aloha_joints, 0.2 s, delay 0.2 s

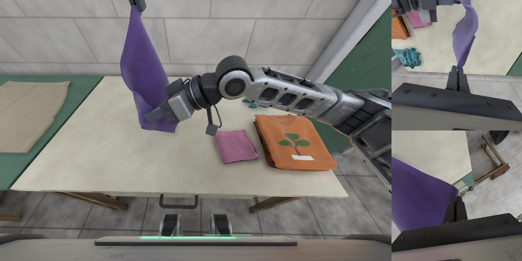R joints 71 28 -74 119 80 -44 18, 347 111 998, 2 86 -50, -93 20 31, 3. L joints 119 28 -81 80 103 -104 41, 484 119 1187, 24 -8 -97, 25 97 -1, 2. Torso joints 369. Base. Head 0 52. Camera 115 0 1235, 62 0 -79, 0 -100 0
[2.074, 0.493, -1.410, 1.396, 1.801, -1.820, 0.720, 0.02, 1.232, 0.497, -1.285, 2.079, 1.400, -0.773, 0.320, 0.03, 0.369, 0.000, 0.000, 0.000, 0.001, 0.907]

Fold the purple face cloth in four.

[2.059, 0.429, -1.430, 1.290, 1.793, -1.836, 0.715, 0.00, 1.374, 0.428, -1.270, 2.161, 1.289, -1.008, 0.805, 0.00, 0.369, 0.000, 0.000, 0.000, 0.001, 0.907]
